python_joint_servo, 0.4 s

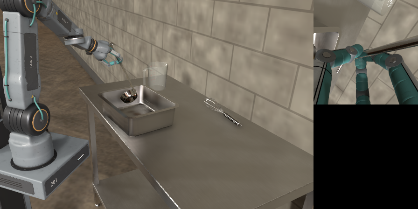R joints -90 3 125 -104 33 113, 178 508 239, 47 72 -50, 38 35 86, 1, tips 0 -13 146, -1 1 143, -9 -4 145. Torso joints 472. Camera 794 -723 604, -30 87 -40, 94 33 2
arm.servo_j([-1.571, 0.044, 2.182, -1.808, 0.569, 1.977])
arm.gripper.move(0.001)
arm.move_thumb(0.000, -0.013, 0.146)
arm.move_index(-0.001, 0.001, 0.143)
arm.move_middle(-0.009, -0.004, 0.145)
torso.move(0.472)

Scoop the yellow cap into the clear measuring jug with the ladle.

arm.servo_j([-1.502, -0.045, 2.207, -1.837, 0.547, 2.083])
arm.gripper.move(0.036)
arm.move_thumb(-0.002, 0.022, 0.118)
arm.move_index(-0.008, -0.021, 0.131)
arm.move_middle(0.025, -0.023, 0.109)
